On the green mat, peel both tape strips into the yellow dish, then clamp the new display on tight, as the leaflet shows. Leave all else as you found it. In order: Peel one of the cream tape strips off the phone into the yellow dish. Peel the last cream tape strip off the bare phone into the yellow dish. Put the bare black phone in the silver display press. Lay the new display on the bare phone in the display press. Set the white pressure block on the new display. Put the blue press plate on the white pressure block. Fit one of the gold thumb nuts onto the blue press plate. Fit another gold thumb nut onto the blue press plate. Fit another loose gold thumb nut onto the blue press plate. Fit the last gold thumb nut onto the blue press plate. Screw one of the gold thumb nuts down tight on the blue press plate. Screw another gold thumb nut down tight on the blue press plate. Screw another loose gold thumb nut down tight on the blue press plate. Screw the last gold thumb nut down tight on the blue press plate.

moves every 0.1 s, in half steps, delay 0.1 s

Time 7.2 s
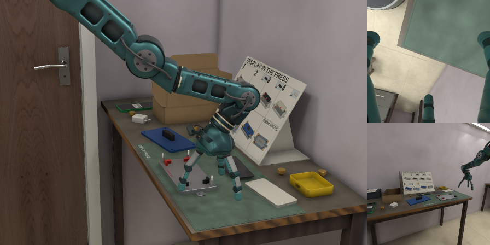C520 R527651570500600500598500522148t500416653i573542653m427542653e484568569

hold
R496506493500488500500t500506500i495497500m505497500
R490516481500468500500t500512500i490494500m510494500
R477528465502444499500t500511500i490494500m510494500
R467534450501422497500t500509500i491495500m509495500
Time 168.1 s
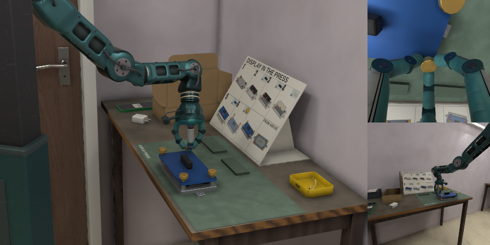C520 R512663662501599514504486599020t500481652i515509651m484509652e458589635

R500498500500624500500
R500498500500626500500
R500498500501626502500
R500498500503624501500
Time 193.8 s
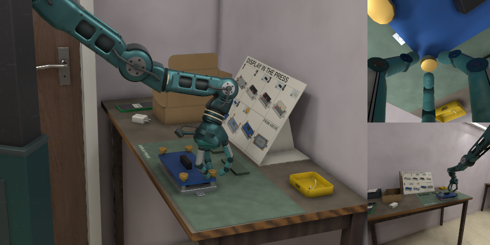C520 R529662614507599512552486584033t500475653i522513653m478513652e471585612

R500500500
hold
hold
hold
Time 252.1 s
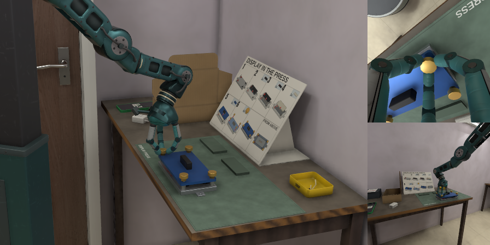C520 R492663655501600500586500551020t500481651i515509651m484509651e458573633

R499498498500624500500i485490491m515490491
R499498498500624500500i485490491m515490491
R499498498502624499500i485490491m515490491
R499498498502624499500i485490491m515490491
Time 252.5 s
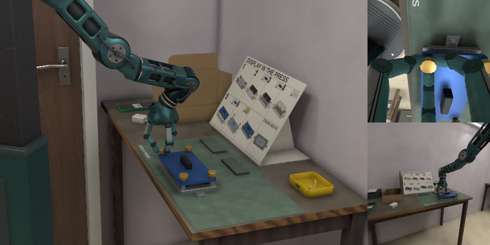C520 R492663654500600499594500465020t500481651i515509651m484509651e453580623

R497498499502626499500i485490491m515490491
R497498499502626499500i485490491m515489491
R497498499501624497500i485490491m515489491
R497498499501624497500i485490491m515489491
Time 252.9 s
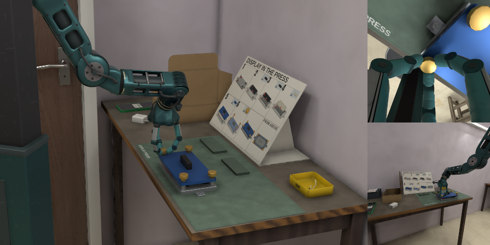C520 R492663654498600499542500409020t500481651i516509651m485509651e443588615

R497498499500626496500i485490491m515489491
R497498499500620496500i485490491m515489491
R498498501500608496500i486490491m514489491
R498498501501596497500i486490491m514489491
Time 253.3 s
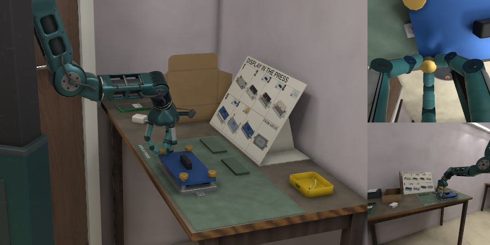C520 R492663654498600500457499410019t500481651i516509651m485509651e428593610

R500496500501566497500i485490491m514489491
R500496500500530496500i485489491m514489491
Ri486489491m514489491
Ri486489491m514489491
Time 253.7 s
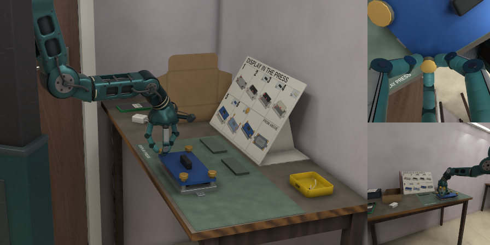C520 R492663654499600501426500433020t500481651i516509651m485509651e423595609

Rt500512494i487490492m513490492
R500496500499492498500t500506498i494495497m506495497
R500496500500480500500t500499500i500500501m499500500
R500498500500456500500t500499500i501500500
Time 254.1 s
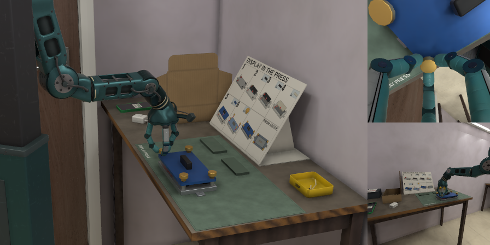C520 R492663654500600500429500430021t500481652i516509651m484509651e422595609

R500498500500428500500t500498500i501501500m499501500
R500500500500406500500t500498500i502501499m498501500
R502500499500392500500
R502500499500382500500
